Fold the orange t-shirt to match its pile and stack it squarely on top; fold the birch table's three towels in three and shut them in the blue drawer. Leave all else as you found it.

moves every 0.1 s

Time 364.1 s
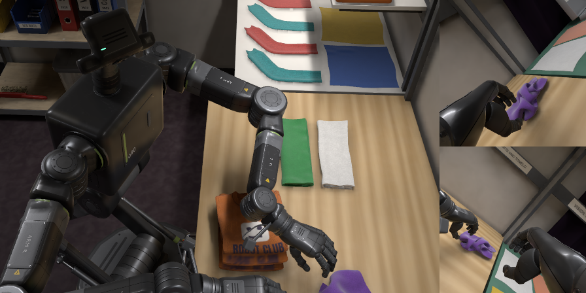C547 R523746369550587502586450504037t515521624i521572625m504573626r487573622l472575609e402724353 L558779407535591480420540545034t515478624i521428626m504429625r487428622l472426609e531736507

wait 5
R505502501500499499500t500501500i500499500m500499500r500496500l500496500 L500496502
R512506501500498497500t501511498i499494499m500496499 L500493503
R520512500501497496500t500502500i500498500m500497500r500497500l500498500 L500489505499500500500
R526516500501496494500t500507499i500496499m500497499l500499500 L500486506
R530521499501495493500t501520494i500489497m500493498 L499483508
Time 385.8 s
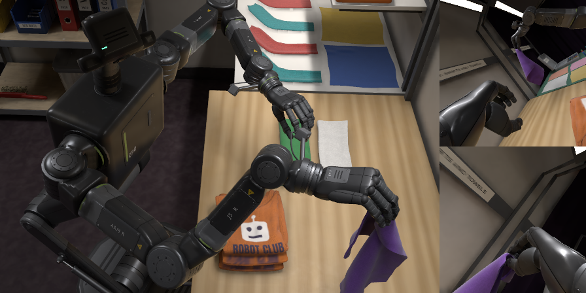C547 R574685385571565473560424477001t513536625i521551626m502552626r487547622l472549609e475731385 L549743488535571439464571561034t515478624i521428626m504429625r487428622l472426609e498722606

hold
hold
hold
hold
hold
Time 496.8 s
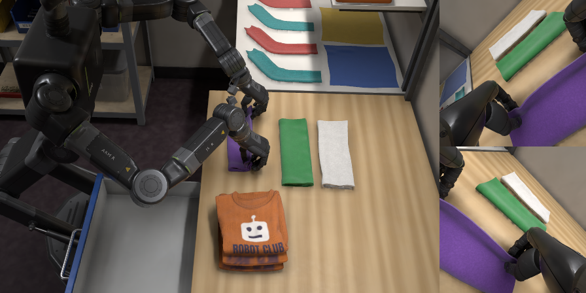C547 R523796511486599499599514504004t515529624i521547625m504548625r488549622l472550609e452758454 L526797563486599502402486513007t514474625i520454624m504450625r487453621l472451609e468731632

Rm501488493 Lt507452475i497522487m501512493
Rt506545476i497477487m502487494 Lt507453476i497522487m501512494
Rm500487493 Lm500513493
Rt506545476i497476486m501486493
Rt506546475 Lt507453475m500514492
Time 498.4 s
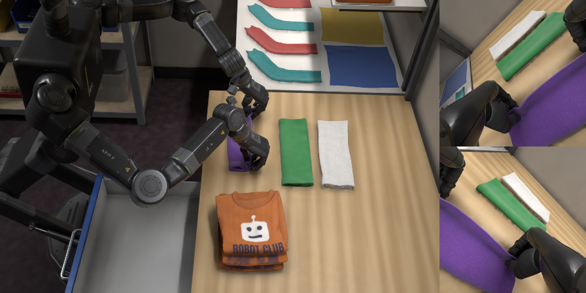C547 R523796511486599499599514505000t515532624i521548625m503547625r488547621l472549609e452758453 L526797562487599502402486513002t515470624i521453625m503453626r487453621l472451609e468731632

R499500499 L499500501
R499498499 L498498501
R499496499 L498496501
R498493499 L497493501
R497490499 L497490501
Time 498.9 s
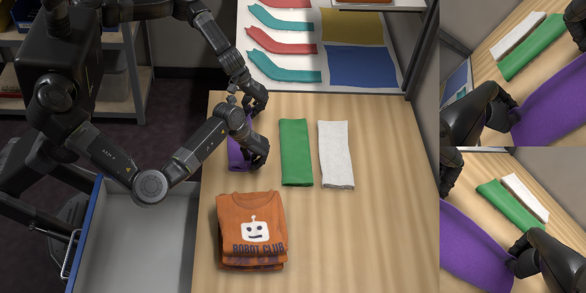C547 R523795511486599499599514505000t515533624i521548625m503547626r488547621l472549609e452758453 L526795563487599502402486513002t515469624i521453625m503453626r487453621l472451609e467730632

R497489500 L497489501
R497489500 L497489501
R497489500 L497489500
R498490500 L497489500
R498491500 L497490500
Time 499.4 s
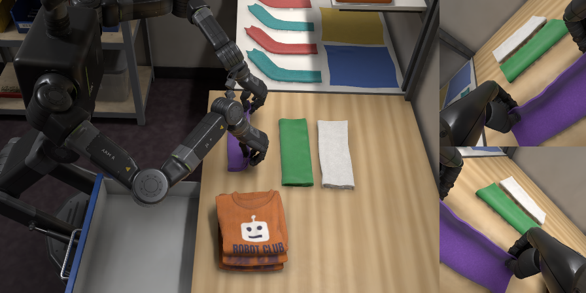C547 R522790511486599499599514504000t515533624i521548625m503547626r488547621l472549609e452756452 L525790563487599502402487513002t515469624i521453625m503453626r487453621l472451609e467728633

R498493500 L498492501
R498494500 L498494501
hold
hold
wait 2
R498495500 L497495500
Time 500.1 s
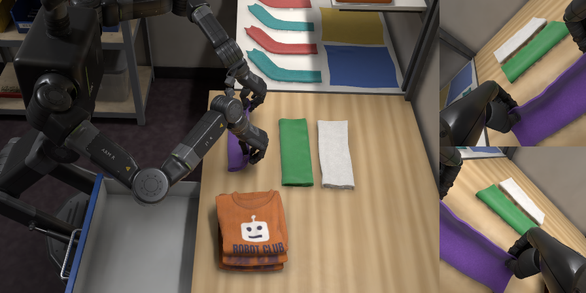C547 R522788511486599499599514504000t515533624i521548625m503547626r488547621l472549609e453755452 L524788563487599502402487513002t515469624i521453625m503453626r487453621l472451609e467727634

R495490500 L495490500
R492484500 L492484501
R489482500 L489482501500500501500
R486482500 L486481500
R484483499500500500500 L483483500
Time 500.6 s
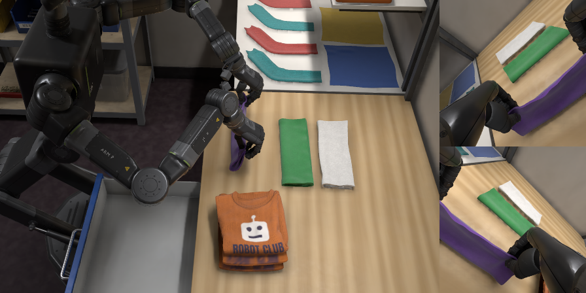C547 R518781511486599499599514504000t515533624i521548625m503547626r488547621l472549609e453753451 L520781563486599502402486513002t515469624i521453625m503453626r487453621l472451609e466724636

R481485498 L481485500e497490507
R480487498 L479487499
R477489497 L477489497
R476491495 L476490496
R476493495 L476492495
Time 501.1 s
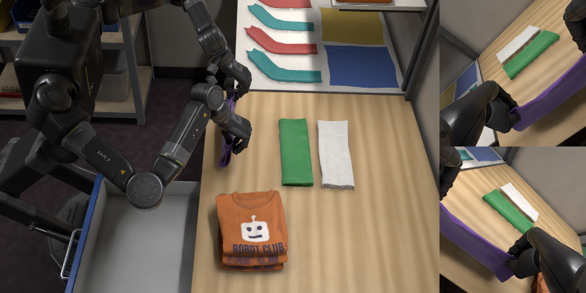C547 R508775510487599499599513505000t515533624i521548625m503547626r488547621l472549609e450753446 L510776562486599502402486513002t515469624i521453625m503453626r487453621l472451609e465721639

R477495494 L477494494
R481496495 L481497495
R485498496 L486498496
R492499499 L492499498
L496499500
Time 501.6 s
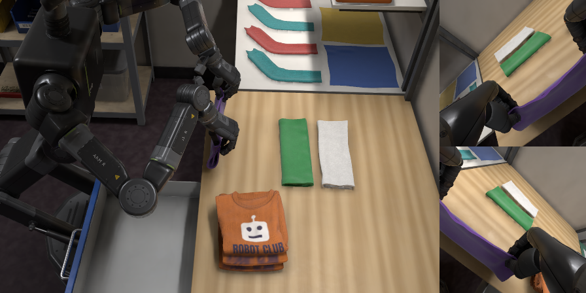C547 R500774508487599499599513505000t515533624i521548625m503547626r488547621l472549609e447754442 L502774560486599502402486513002t515469624i521453625m503453626r487453621l472451609e465720639

R499499500
hold
L499499500499500500500
hold
hold
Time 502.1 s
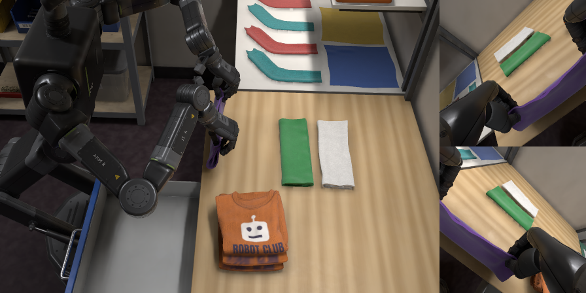C547 R500774508486599499599514505000t515533624i521548625m503547626r488547621l472549609e447754442 L502774560486599501402486513002t515469624i521453625m503453626r487453621l472451609e464721640

hold
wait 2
B497496500
B491488500
L498498499 B483478500
B475469500
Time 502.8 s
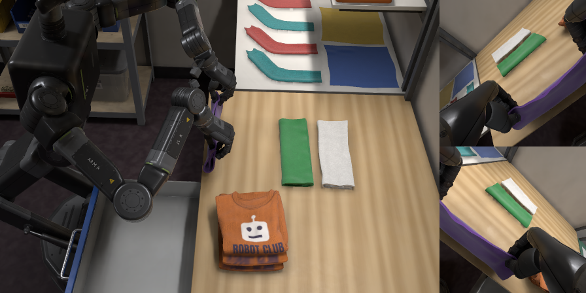C547 R495774502486599499599514505000t515533624i521548625m503547626r488547621l472549609e443754438 L497775554486599501402486513002t515469624i521453625m503453626r487453621l472451609e461721635

B469461499
B465455499
B462451500
B461450500
B461450500
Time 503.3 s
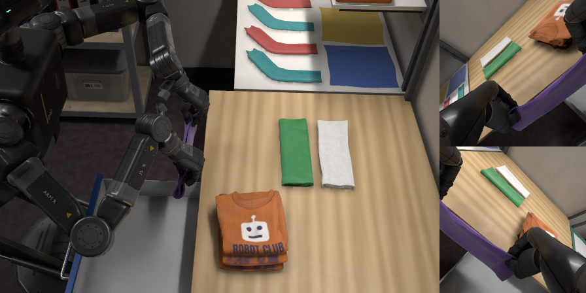C547 R473774476486599499599514504000t515533624i521548625m503547626r488547621l472549609e423754414 L476774529486599501402486513002t515469624i521453625m503453626r487453621l472451609e441721611

B463453500
B467458500
B472464499
B478471499
B485481500
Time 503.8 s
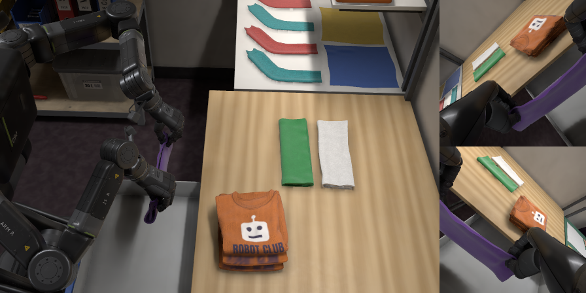C547 R457774457487599499599513504000t515533624i521548625m503547626r488547621l472549609e405754393 L459774509486599501402486513002t515469624i521453625m503453626r487453621l472451609e423721591

B492491500
hold
hold
hold
hold
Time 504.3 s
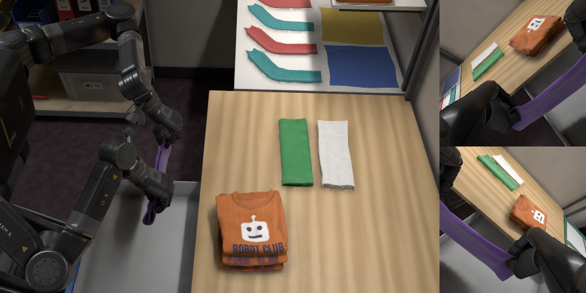C547 R456774456486599499599514504000t515533624i521548625m503547626r488547621l472549609e403754391 L459774509486599501402486513002t515469624i521453625m503453626r487453621l472451609e421721588

hold
hold
hold
hold
hold
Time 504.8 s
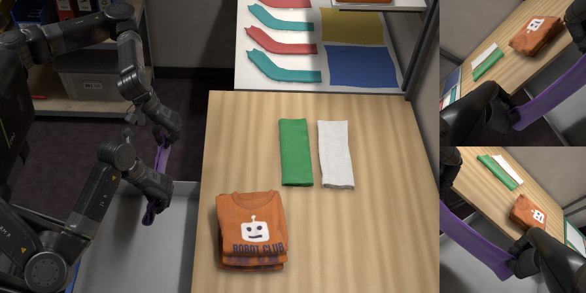C547 R456774456486599499599514504000t515533624i521548625m503547626r488547621l472549609e403754391 L458774508486599501402486513002t515469624i521453625m503453626r487453621l472451609e421721588

hold
R495499495 L495499495
R492499490 L492499490
R488500484 L487500484
R485501480500500501500 L485500480500500501500
R481502476 L482502477
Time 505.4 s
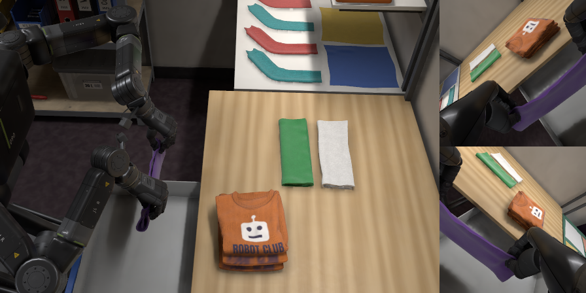C547 R453775452486599499599514504000t515533624i521548625m503547626r488547621l472549609e398754386 L455774504486599501402486513002t515469624i521453625m503453626r487453621l472451609e423721584

R480503475500500501500 L480504476501500501500
R479505476500500502500 L478506477501500501500
R479506478 L478506479
R479507480 L479507481500500501500e506503480
R479508482500500501500 L479508483500500501500e506503481
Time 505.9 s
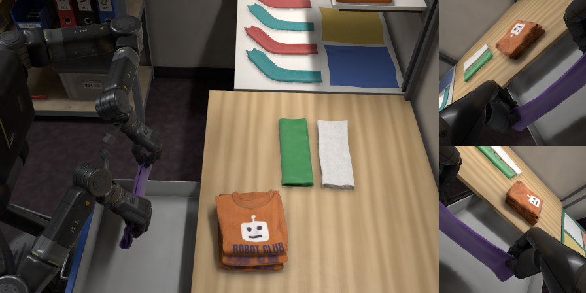C547 R442778438484599499599516504000t515533624i521548625m503547626r488547621l472549609e385752374 L444778491484599502402484513002t515469624i521453625m503453626r487453621l472451609e427723573

R479508484 L479509485500500501500e505504482
R479509486500500502500 L479510487
R479510488 L480510489500500501500
R479512490 L479512491500500502500
R479514491500500501500 L479515492
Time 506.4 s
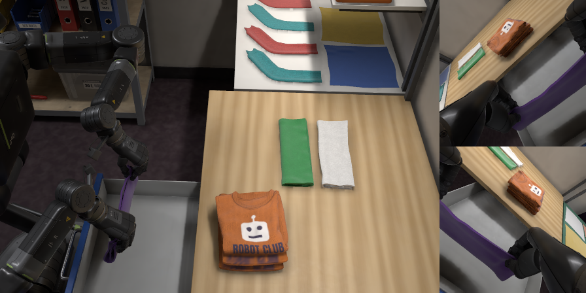C547 R431783431483598499598517504000t515533624i521548625m503547626r488547621l472549609e373750366 L434783484482598502402482513002t515469624i521453625m503453626r487453621l472451609e429727565

R479516492500500502500 L479517492500500501500
R479520493 L479520493500500501500
R480522494 L480522494500500502500
R481522495499500501500 L480522496
R483520497500500502500 L483520497
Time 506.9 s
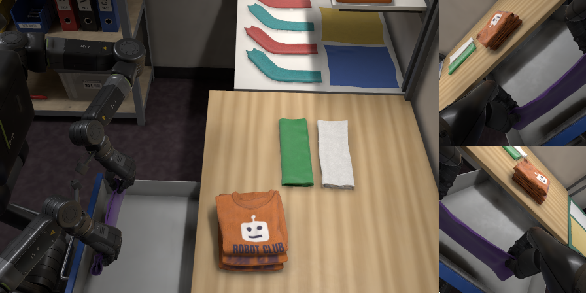C547 R421794427481598499598519504000t515533624i521548625m503547626r488547621l472549609e362746362 L424794480480598502403480513002t515469624i521453625m503453626r487453621l472451609e429734559

R486516499 L486516499500500501500e499508492
R489512499 L490512500
L495506501
R498501501
hold
hold
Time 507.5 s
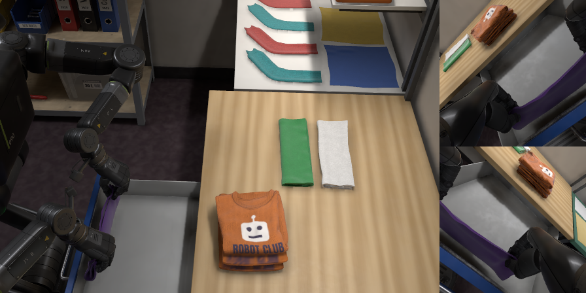C547 R417799427479598500598521504000t515533624i521548625m503547626r488547621l472549609e358745360 L419799479479598502403479513002t515470624i521453625m503453626r487453621l472451609e429737557

hold
L499499501
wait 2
R497501501 L498501501
R495504501499500501500 L495504501
R492507500 L492507502501500501500
R491508500 L491508502
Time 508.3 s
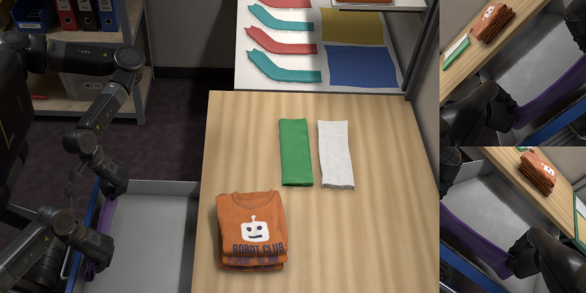C547 R416801427478598499598522504000t515533624i521548625m503547626r488547621l472549609e357746360 L418801480479598503403479512002t515470624i521453625m503453626r487453621l472451609e429739556

R492510500500500501500 L492510501500500502500
R493511501500500502500 L492512501500500502500
R495512501499500502500 L495513502
R496513501499500502500 L497513502501500502500
R499514500 L499513502
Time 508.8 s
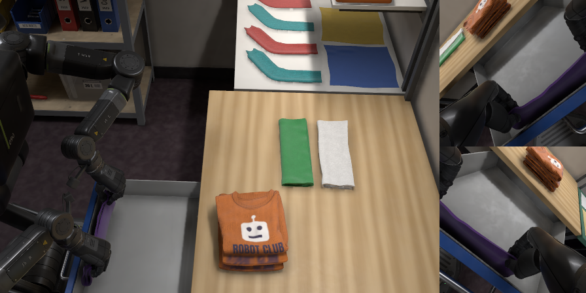C547 R412806427476597499597524504000t515533624i521548625m503547626r488547621l472549609e356747361 L415806480477597503404477512002t515470625i521453625m503453626r487453621l472451609e428743556

R502513500500500502500 L501513501500500502500
R504513500500500502500 L504514501500500502500
R506513500500500503500 L507514501500500503500
R507513500 L508513501
R508512500499500502500 L508512501500500502500e499501501
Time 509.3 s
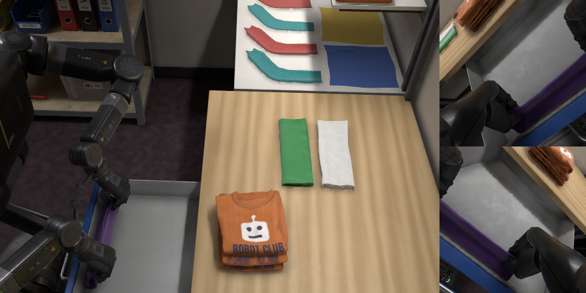C547 R414814427472596499596528504000t515533624i521548625m503547626r488547621l472549609e357752363 L417814480473596504405473512002t515470625i521453625m503453626r487453621l472451609e426746557

R509512500499500502500 L508512501500500502500
R510511500500500502500 L510511501500500502500
R510511500500500502500 L510511501500500502500
R510510500 L511511501500500502500
R510508499 L510509501
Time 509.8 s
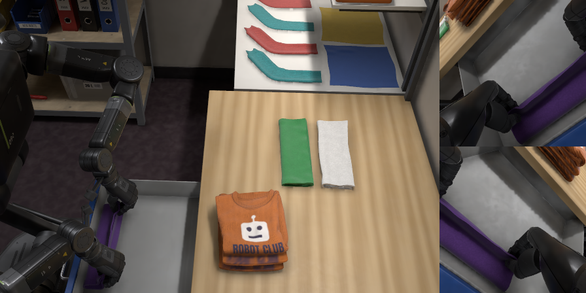C547 R419820427469595498595531504000t515533624i521548625m503547626r488547621l472549609e360756366 L421820479470595504406469512002t515470625i521453625m503453626r487453621l472451609e426748557

R509507499 L510507501
R507505500 L508505501
R505503500 L506504502
R503501500
hold
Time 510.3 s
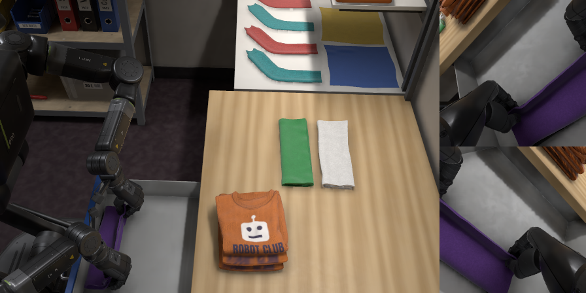C547 R423823427469595498595531504000t516533624i521548625m503547626r488547621l472549609e362759367 L425823479469595504406469512002t515470625i521453625m503453626r487453621l472451609e425749557

hold
hold
R501499500t505540479i497479489m502491494r499502501l500502501 L501499501t506456478i497520489m502509493r500497501l500498500
R502498500t502520492i500500499m501506499r499509501l498512502 L502499501500500499500t503476491i499499499m501493499r500491501l498488501
R503498500500500499500t500494500i500521502m499525502r499525501l499523501 L503499501t501503499i500479502m500479501r498476501l499476501
R503498500t499484501i500526500m500525500r500528501l500524500 L503498501t500515500i500475501m500478500r499475500l500476500
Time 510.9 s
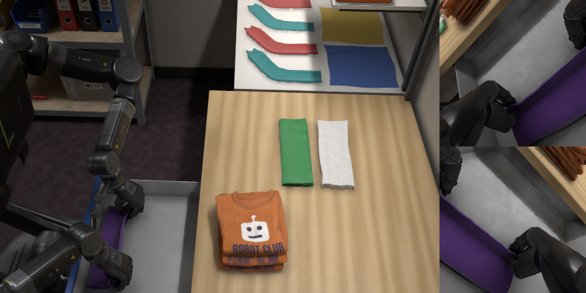C547 R424823426470595498595530504013t516534623i522560627m503563627r486564623l470566611e362759367 L426823479470595504405470512012t515466623i521440626m504439626r486437622l470434611e425749557

R503498501500501499500t499478501i499524498m501520498r501518499 L504498501500500499500t500521501i499478499m501482499r501482499
R503498502500501499500t499486500i499513498r501508499l501509499 L503498501t500514501i500487499m501487499r502491499l502491499
R503498501500500498500t500496500i500503500l501504499 L503499501500500499500t500504500i500495499m500494500l501496499
R502498501m500500501 L503499500500500499500i500499500
R502498501 L503498500t500499500i500501500
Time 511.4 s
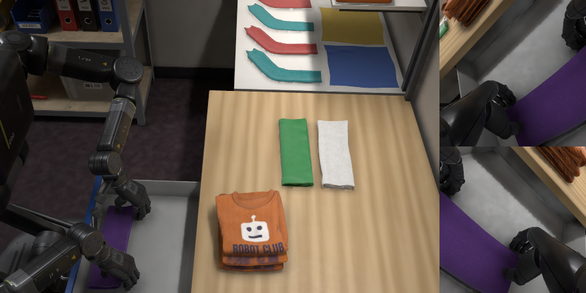C547 R425823426472596499596528504045t515517625i521577626m504577625r487577622l472578609e362759368 L428823479472596504405471512045t515483624i521423625m504423625r488423621l472422609e426748557

R502498501500500499500i500499500 L502498500500500499500
R503498501 L502498500
R503499501500500499500 L503499500500500499500
R503499501500500499500 L503499501
R502498501 L502498501499500498500
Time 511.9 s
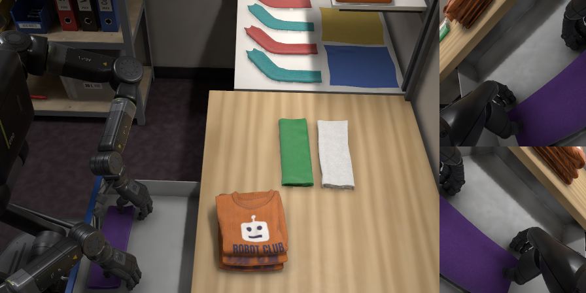C547 R427822426473596499596527504044t515517625i521576625m504576626r487577622l472579609e363759368 L429822479473596504405472512044t515483624i521424625m504424625r488423621l472421609e426748557

R502498501500500499500e502497499 L502498501
R502498501 L502498500
R501499500500500499500 L502499500
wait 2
L499499501
hold
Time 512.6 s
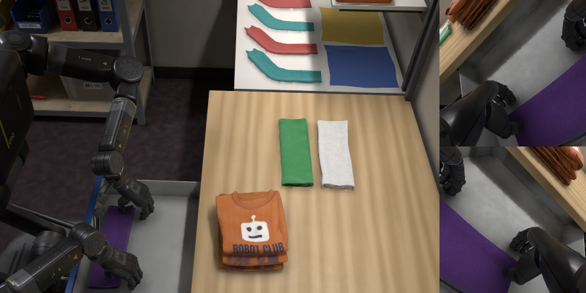C547 R428822426474597499596526504044t515517625i521576625m504576626r487577622l472579609e363759368 L430822479474597504404474512044t515483624i521424625m504424625r488423621l472421609e426748557

hold
R500499501
L500499502
hold
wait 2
R499493501t500498500i500502500m500502500r500502500l500502500 L499494500500500499500t500502500i500498500m500498500r500498500l500498500
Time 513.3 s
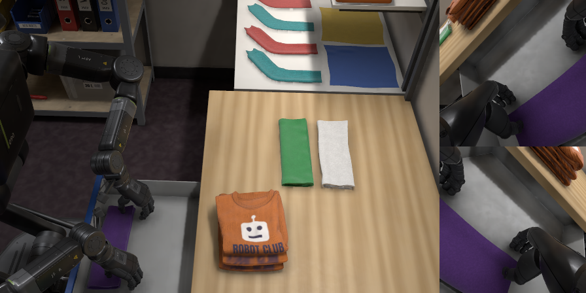C547 R428822426474597499596526504044t515517625i521576625m504576626r487577622l472579609e364759368 L430822479474597504404474512044t515483624i521424625m504424625r488423621l472421609e426748557

R499486501500500499500 L499487500e504491499
R500478501 L499479500500501498500r500498500e505486500
R500473501500500498500 L500474501500501498500e505485502
R502467503500500497500 L502468503499500498500e505483505
R504465505500500497500 L504465505499500497500e505481507
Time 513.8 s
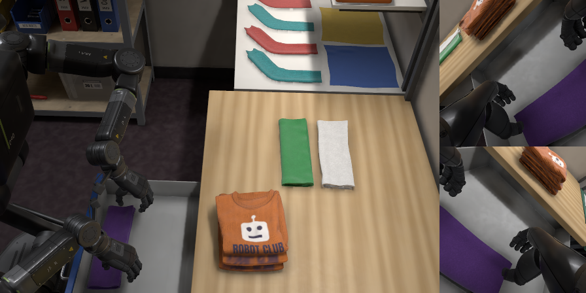C547 R429810427478597499597522504048t515515625i521578625m504578626r487579622l472580609e364755366 L431810480478597503403477513048t515485624i521422625m504422625r488421621l472420609e428742558

R507464508500500497500 L507463508500500497500e504479509
R510464510500500497500 L509464510500500497500e503478511
R512466513500500497500 L512466512500500497500
R513468514500500498500 L513469513499500497500
R514470514500500498500 L514471514499500498500
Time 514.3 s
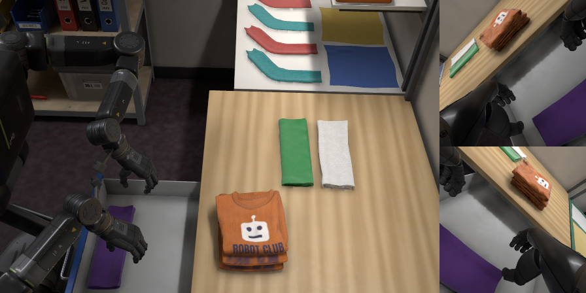C547 R435793432482598499598518504048t515515625i521578625m504578626r487579622l472580609e372754368 L437794485483598502402483513048t515485624i521422625m504422625r488421621l472420609e429731565

R515472515500500498500 L514472515500500498500
R516475516500500498500 L516474515500500498500
R518476517500500498500 L517475516500500498500
R519476518500500498500 L519476518500500498500e495483520
R521477520500500498500 L521477520500500498500e494483520
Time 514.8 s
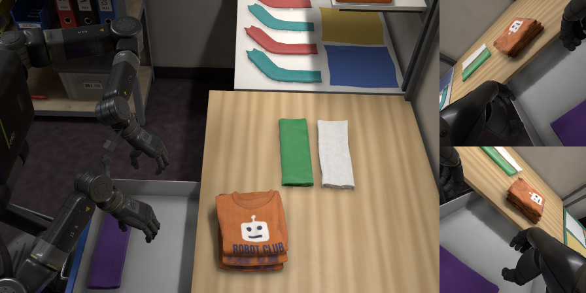C547 R444781440485599500599515504048t515515625i521578625m504578626r487579622l472580609e385755375 L446781493486599502402486513048t515485624i521422625m504422625r488421621l472420609e427724573

R522478522499500497500 L523479522499500498500e493486521
R523481522 L523481522500500498500
R523482521500500498500 L523482522500500498500
R522485520500500498500 L521484520500500498500
R517489516 L517489516
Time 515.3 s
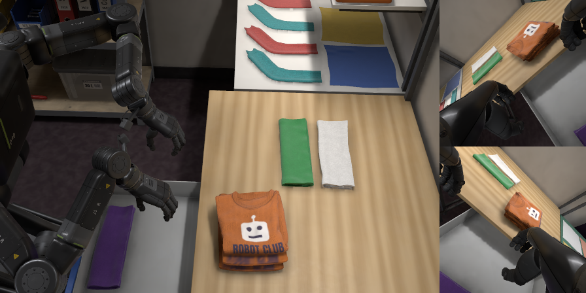C547 R456773451488599499599512504048t515515625i521578625m504578626r487579622l472580609e399754387 L458773503489599502402489513048t515485624i521422625m504422625r488421621l472420609e424718583

R512493512 L512493512499500499500
R506496506500500499500 L506496506
L502498503500500499500
hold
R499499500
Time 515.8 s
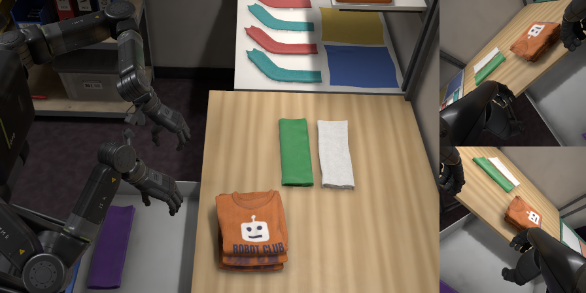C547 R458772453489599499599511504048t515515625i521578625m504578626r487579622l472580609e402754390 L460772505490599502401490513048t515485624i521422625m504422625r488421621l472420609e423718586

hold
L499499500
hold
L499498499
hold
hold
L499499500
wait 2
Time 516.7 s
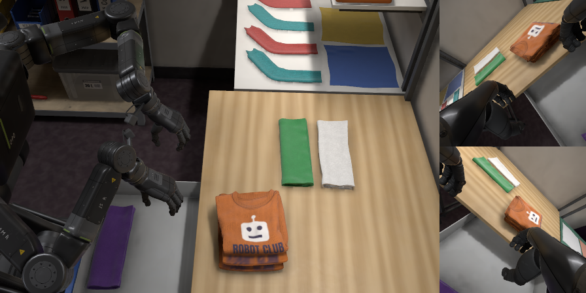C547 R458772453489599499599511504048t515515625i521578625m504578626r487579622l472580609e402754390 L460771505490599502401490513048t515485624i521422625m504422625r488421621l472420609e423718585

B502502500
B507509500
B514519500
R501499504500500500500 B521528500
B527536500
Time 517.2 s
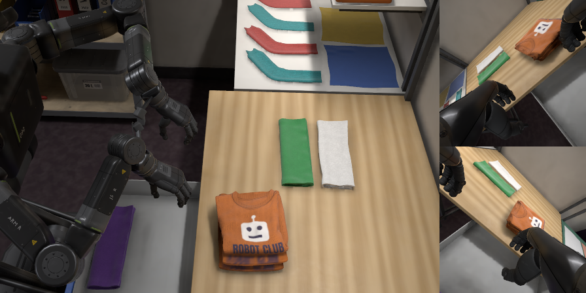C547 R465772462490599499599510504048t515515625i521578625m504578626r487579622l472580609e408754397 L467771514490600502401490513048t515485624i521422625m504422625r488421621l472420609e428718593

B533543500
B536548500
B538550500
R499499499 B539551500
B538551500
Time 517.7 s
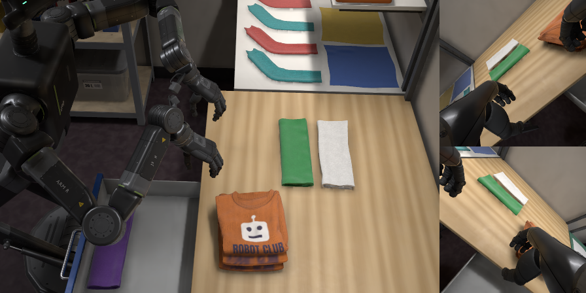C547 R487772487489599499599511504048t515515625i521578625m504578626r487579622l472580609e429754422 L489772539490599502401490513048t515485624i521422625m504422625r488421621l472420609e449718617

B535547500
B532542500
B527536500
B521528500
B514518500
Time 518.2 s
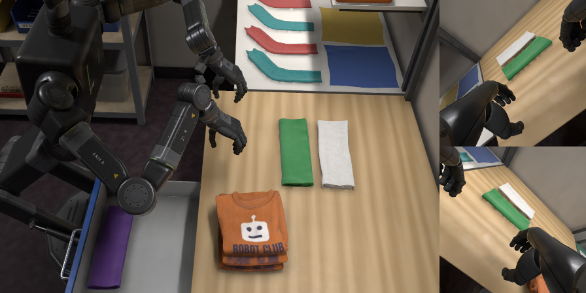C547 R503772507489599499599511504048t515515625i521578625m504578626r487579622l472580609e446754442 L505772559490599501401490513048t515485624i521422625m504422625r488421621l472420609e466718638

B507508500
B506501499
B515499498
B528500496
B539501494
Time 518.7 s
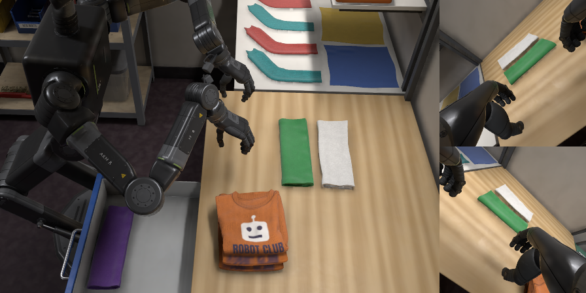C547 R510771506490600499599510503048t515515625i521578625m504578626r487579622l472580609e453754444 L513771558491600502401491514048t515485624i521422625m504422625r488421621l472420609e475718639

B547501492
B553501491
B554500491
B550500492
B544500493
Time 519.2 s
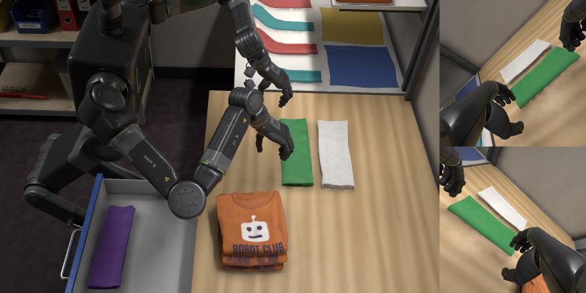C547 R538772501489599500599511500048t515515625i521578625m504578626r487579622l472580609e477754441 L542772553490599502402490517048t515485624i521422625m504422625r488421621l472420609e505718635

B536500494
B524500496
B511500498
hold
hold
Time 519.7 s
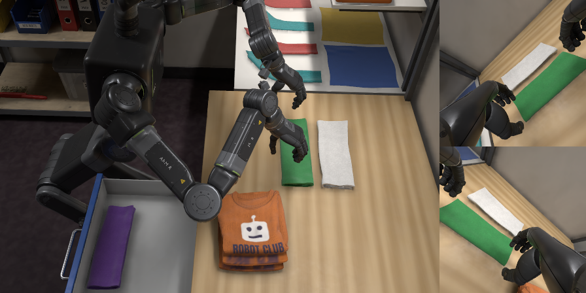C547 R546772499489599500599511499048t515515625i521578625m504578626r487579622l472580609e487754439 L551771551490599502402490519048t515485624i521422625m504422625r488421621l472420609e517717633

hold
hold
hold
L500500500
hold
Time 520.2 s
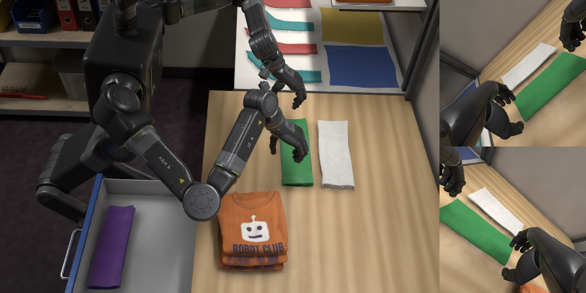C547 R546772499489599500599511499048t515515625i521578625m504578626r487579622l472580609e487754439 L551772551490599502402490518048t515485624i521422625m504422625r488421621l472420609e517718633

hold
hold
hold
R505499500 L505499500
R512499499 L512499499
